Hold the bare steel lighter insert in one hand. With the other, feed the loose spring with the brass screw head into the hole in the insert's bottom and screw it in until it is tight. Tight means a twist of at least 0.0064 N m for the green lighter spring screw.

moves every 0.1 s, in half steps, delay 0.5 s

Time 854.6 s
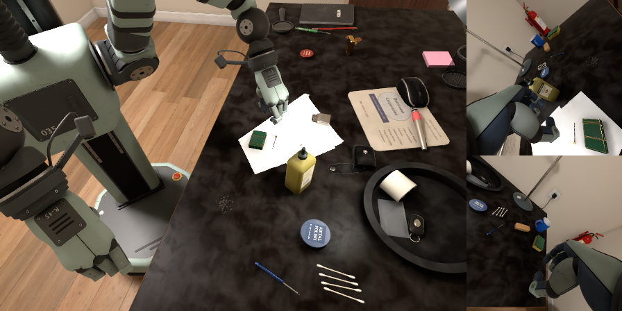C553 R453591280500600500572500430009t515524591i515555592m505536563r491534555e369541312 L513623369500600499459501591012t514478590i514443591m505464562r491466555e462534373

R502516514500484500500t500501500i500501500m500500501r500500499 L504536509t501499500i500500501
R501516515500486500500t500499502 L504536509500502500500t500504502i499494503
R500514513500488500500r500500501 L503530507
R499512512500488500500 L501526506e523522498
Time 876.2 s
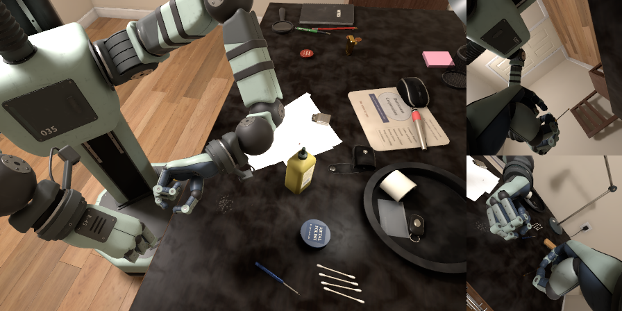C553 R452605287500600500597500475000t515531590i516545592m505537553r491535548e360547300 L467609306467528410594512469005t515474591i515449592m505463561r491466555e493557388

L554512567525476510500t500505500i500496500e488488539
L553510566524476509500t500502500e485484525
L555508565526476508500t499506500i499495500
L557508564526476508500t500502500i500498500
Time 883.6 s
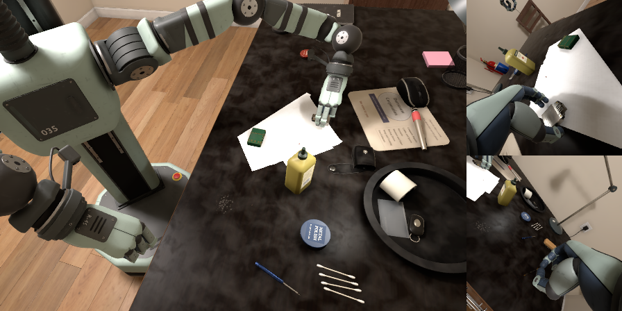C553 R452605287500600500597500475000t515531591i516544592m505538552r491536547e360547300 L551648392500600500537500593050t513492605i520430605m505429605r491466555e500579421

L496500500
L496500502
L496500502
L496502502
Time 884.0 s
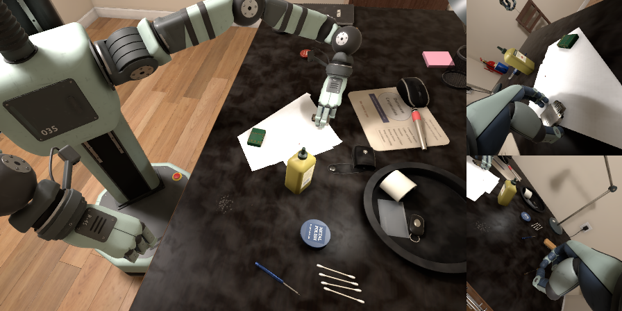C553 R452605287500600500597500475000t515531591i516544592m505538552r491536547e360547300 L551649392500600500537500593050t513492605i520430605m505429605r491466555e500580421

hold
L496500500
L496500500
L496502502
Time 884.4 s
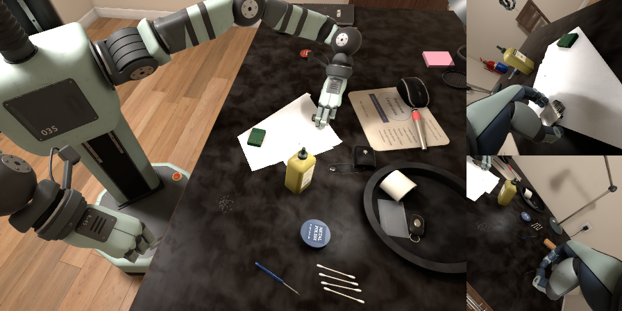C553 R452605287500600500597500475000t515531591i516544592m505538552r491536547e360547300 L551649392500600500537500593050t513492605i520430605m505429605r491466555e500580421

L496498502
Lm500501500
hold
hold
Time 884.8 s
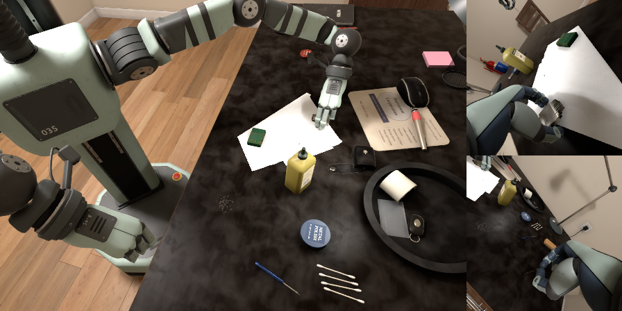C553 R452605287500600500597500475000t515531591i516544592m505538552r491536547e360547300 L551650392500600500537500593049t513492605i520430605m505429605r491466555e500580421

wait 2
Lt500499500i500501500m500501500
Lt500497500
L496496502t500491500i500504500m500504500r500500499
Lt500498500i500502500m500502500r500500501
Lt500497500i500505500m500505500
Lt500496500i500505500m500507500r500500501
Lt500496500m500507500
Lt500496500i500505500m500505500
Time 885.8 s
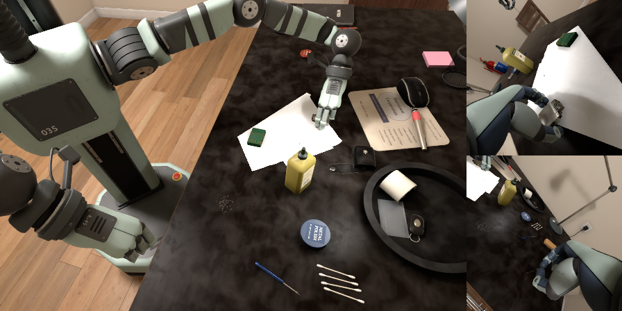C553 R452605287500600500597500475000t515531591i516544592m505538552r491536547e360547300 L551650392500600500537500593047t513490605i520430605m505430605r491466555e500580421

Lt500501500i500505500m500500499
Lt500498500i500501500m500502500
Lt501485497i500506499m500507498r500500498
Lt502473492i499511497m500513496
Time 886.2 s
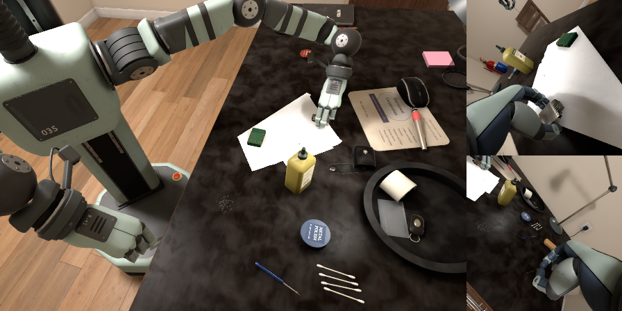C553 R452605287500600500597500475000t515531591i516544592m505538552r491536547e360547300 L551650392500600500537500593036t513485605i520436605m505436605r491466556e500580421

Lt503468489i498515496m499515495r500500497
L496492500
L496486500t503469489i499516496m499516495r500500498
L496478500i499516496r500500498
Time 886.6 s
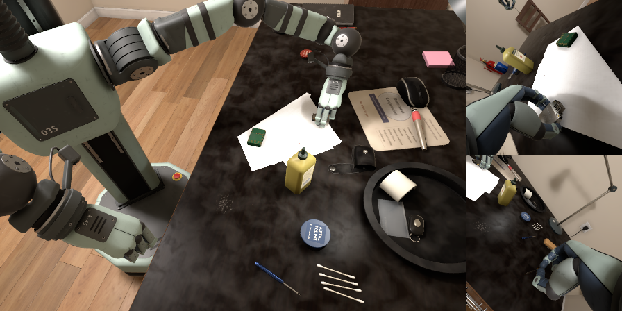C553 R452605287500600500597500475000t515531591i516544592m505538552r491536547e360547300 L551650392500600500537500593034t513485605i520438605m505438605r491466556e500580421

L496472502t502469489r500500498
L496470502t502471489i498515496m500515494r500500498
Rt501505497i501495497 L496472502t502472491i499514497m500514495r500500498
L496480500t502474492i499513497r500499498
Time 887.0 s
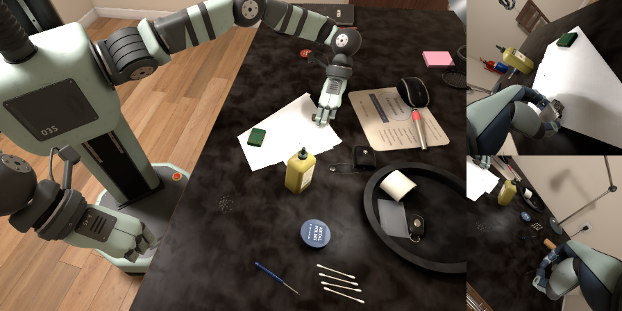C553 R452605287500600500597500475000t515531591i516544592m505538552r491536547e360547300 L551649392500600500537500593030t513482604i519439605m504439605r491466553e500580421

Lm500513496r500499498
Lt501476493i499512497m500512496r500499498
L496498502t501478494i499511498m500511497
L496496502500502500500t501479495i499510498r500499499
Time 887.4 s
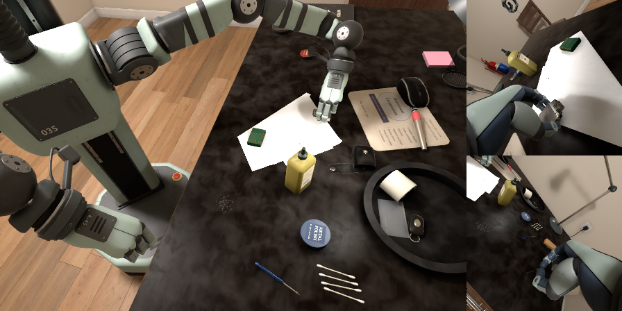C553 R452605287500600500597500475000t515531591i516544592m505538552r491536547e360547300 L551643392500600500537500593030t513482604i519439605m505439605r491466550e499577422

L486486493495506498500t501479494
L473474484489508496500r500499499
L457466474487512495500
L443464463485514496500t502475492i499512497m499513495
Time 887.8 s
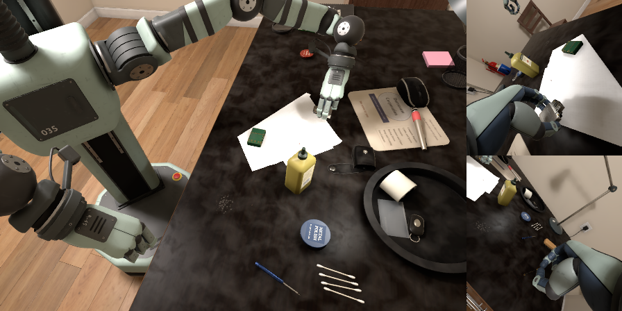C553 R452605287500600500597500475000t515531590i516544592m505538552r491536547e360547300 L551642392500600500537500593031t513482605i520439605m505439605r491465548e499577422

L436468453483514497500t502474492i499513497m499514495
L433474448480514496500e478438468
L430480445478518495500t502473491e478448473
L429482443474522492500e483462482
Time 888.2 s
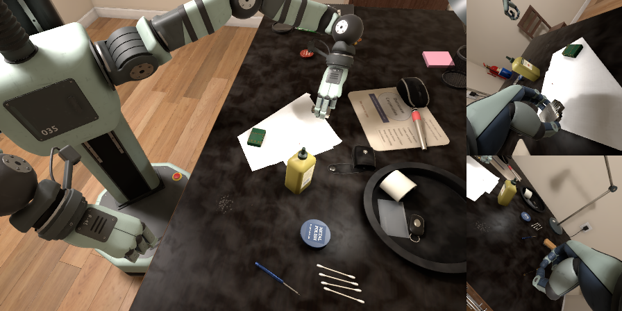C553 R453605287500600500597500475000t515531590i516544592m505538552r491536547e360547300 L548639389501600495541504591031t513483605i520439606m506439606r491464547e498571421

L428484441472522493500t502474492e482468484
L424484437473522495500
L423484435475522494500
L425486434477520493500t502476493i498512497m500512496
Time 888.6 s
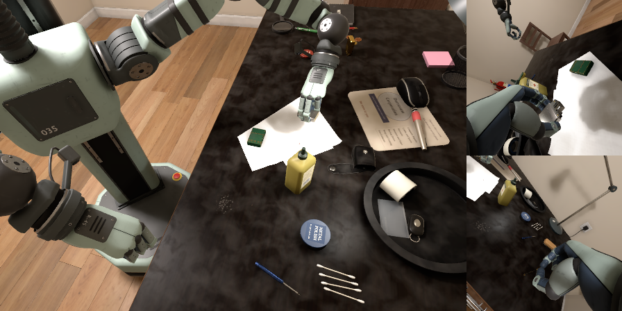C553 R452605287500600500597500475000t515531590i516544592m505538552r491536547e360547300 L534632378504598481552515584031t513482605i520439605m505439606r491464547e493557414

L423486435478520495500e487480482
L424486437478520495500e489486492
L424484437477518493500e491490482
L425486436478518495500
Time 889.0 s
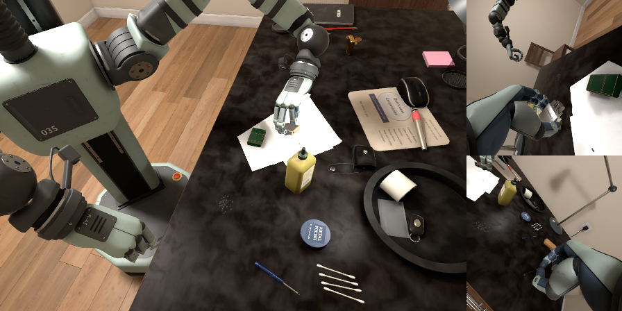C553 R452605287500600500597500475000t515531590i516544592m505538552r491536547e360547300 L519629363504592461566527570031t513482605i520439605m505439606r491464547e489550408

L425486434478520495500
L425486434477520493500
R498496501499496498500 L425486436477518493500
R498494501500492496500 L425486436478520495500
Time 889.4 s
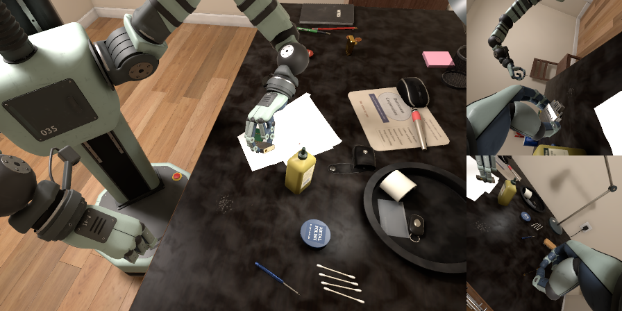C553 R452605287500600500597500475000t515531590i516544592m505538552r491536547e360547300 L502626348501583445577535554031t513482605i520439605m506439606r491464547e486546403

R499494503500486496500 L427488435475522494500e509516467
R499494503499482494500 L428488432472522493500e516524477
R500490500500482491500 L434488436472522493500e517528470
R500488500500480491500 L441488440472524493500
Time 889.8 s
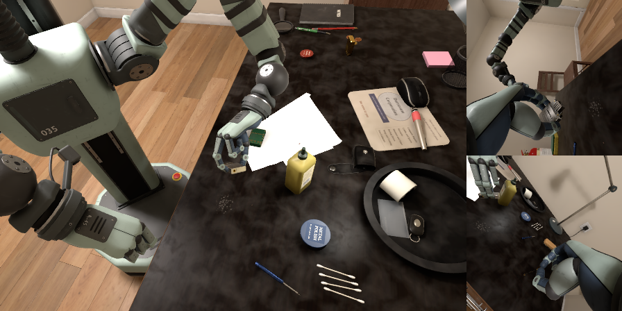C553 R453605287500600500597500476000t515531590i516544592m505538552r491536547e360547300 L486622332496573431585539536031t513482605i520439605m506439606r491464547e485545396

R500488500500478491500 L452492445472524493500
R501490502500476491500 L462496452471522494500e523548469
R501490502500476491500 L472496460471522494500e524552475
R501488502500478491500 L479496466471524494500e520552473
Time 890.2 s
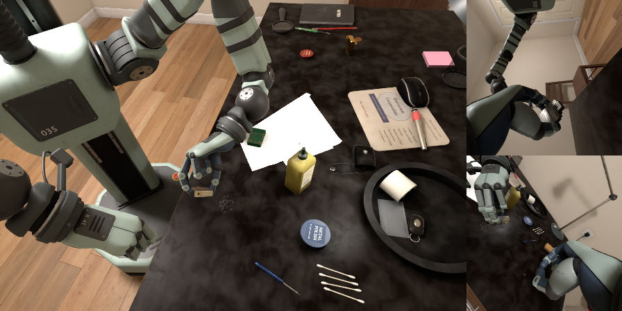C553 R453604287504600500599496487000t515531590i516544592m505538552r491536547e357548298 L470619316487558420591539513031t513482605i520439605m506439606r491464547e487549389

R501488502500478491500 L485498467472524493500e521556475
R501490502500478491500 L491500471472522493500e521560479
R500490500500480491500 L496500473470522492500e518566478
R500492500499484494500 L501500475470524492500e513570476
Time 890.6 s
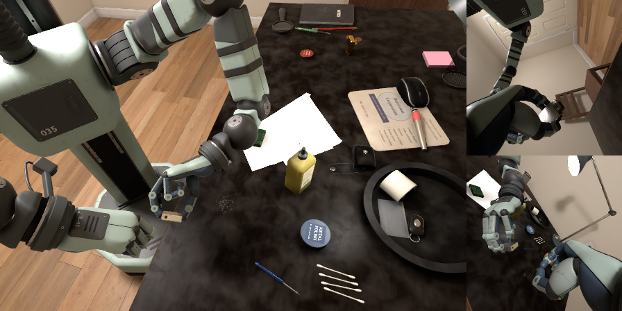C553 R454602287511599501599489504000t515531590i516544592m505538552r491536547e355550296 L461618304474541413593535489031t513482605i520439605m506439606r491464547e491558381

R498494501500486496500 L502502477471524494500e511578477
R499496503500490496500 L502502477472522493500e510580475
R498496501501494497500 L500500478475520494500e504578476
R496496502 L500498480478518495500e496574478
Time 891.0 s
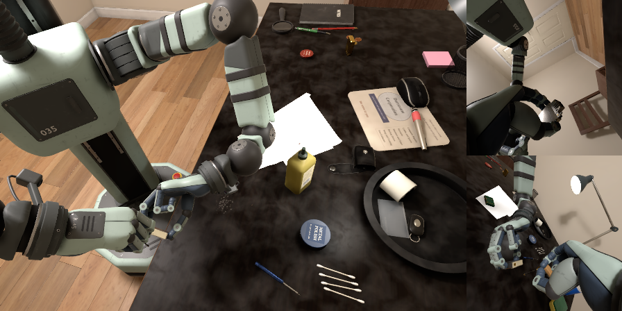C553 R455600287517599503596483520000t515531590i516544592m505538552r491536547e354553293 L458617297460524411591524466031t513482605i520439605m506439606r491464547e495571376

L500498487482514495500e492560477
L498498490486510498500e490552483
L497498495
L497498499497502499500
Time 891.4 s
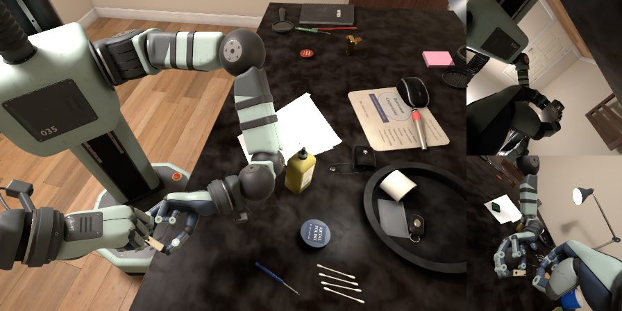C553 R456599287520598505593480529000t515531590i516544592m505538552r491536547e354554293 L459618291446508416584510446031t513482605i520439605m506439606r491464547e497587371

L496496502
hold
hold
hold
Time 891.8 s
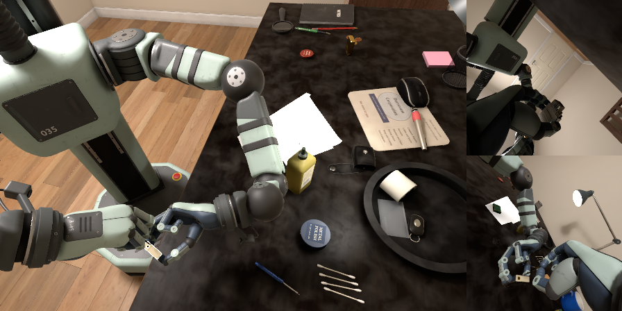C553 R455599287520598505593480530000t515531590i516544592m505538552r491536547e354554293 L459618288438500422578501438031t513482605i520439605m506439606r491464547e496597368

R496500500
R493504499
R490508498 Lt503477493i499511497m499512495
R490508498
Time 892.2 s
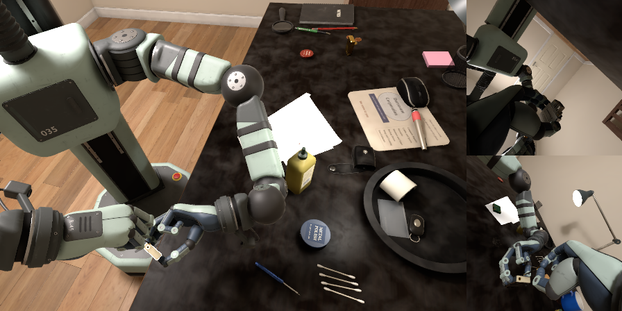C553 R455599287520598505593480530000t515531590i516544592m505538552r491536547e354554293 L459618288437500422578500437031t513482605i520439605m506439606r491464547e496597368

R494506501
R498504501 Lt502473491i499513497m499513495
R498502501 Lt502470490i499514497m500514495
Lt502469489
hold
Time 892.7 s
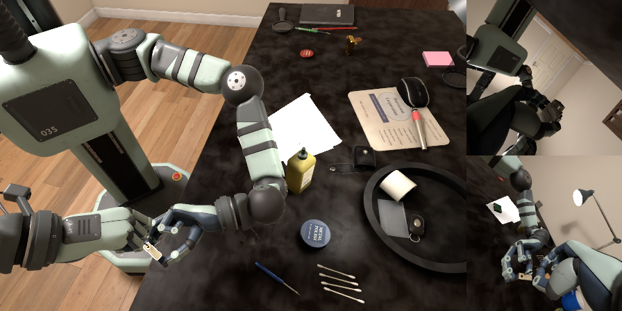C553 R454600286520598505593480530000t515531590i516544592m505538552r491536547e353555292 L459618288437500422578500437031t514483605i520439605m505440605r491464547e496597368

Lt501471490m499514495
Rt499505497 Lt501473491
R499500503
Lt501474492i498512497m499513496
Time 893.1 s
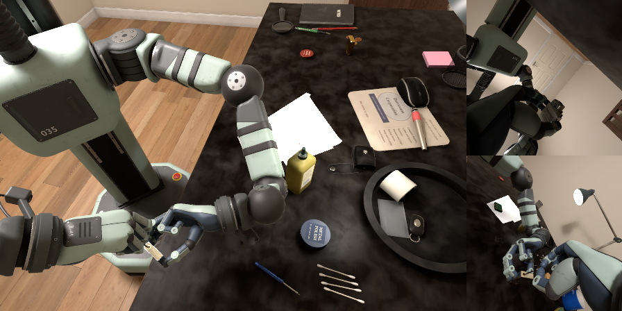C553 R454601286520598505593480530000t515531590i516544592m505538552r491536547e353555292 L459618288437500422578500437030t515482605i520439605m506440605r491464547e496597368

R501502502 Lt501475492m500512496
R501502502
R501502502 Lt500476493m500512496
R500504500
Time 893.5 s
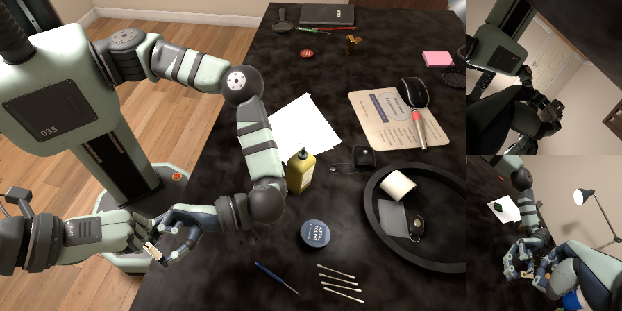C553 R454601286520598505593480530000t514531590i516544592m505538552r491536547e353555292 L459618288437500422578500437030t514483605i520439605m505440605r491464547e496597368

R500506500
R498504501
R496502502
hold
